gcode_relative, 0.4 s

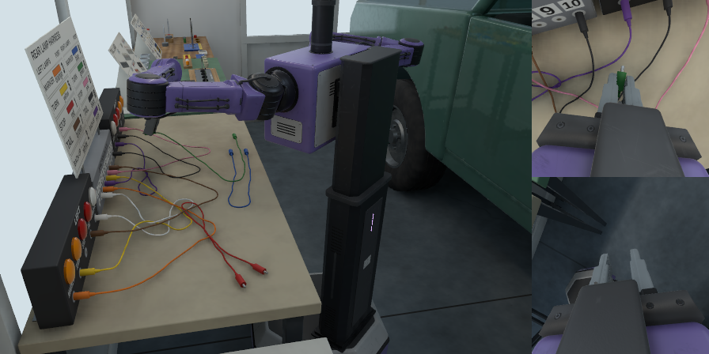R 400 -410 119, 42 0 -91, -1 -100 0, 30. L 496 297 96, 34 16 -93, 42 -91 0, 13. Base. Camera -648 1110 626, 56 -69 -46, -78 -63 0

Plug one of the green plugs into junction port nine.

T2 G91 G1 X-10.0 Y57.2 Z-18.7 A2.2 B-4.5 C15.3 S0.1
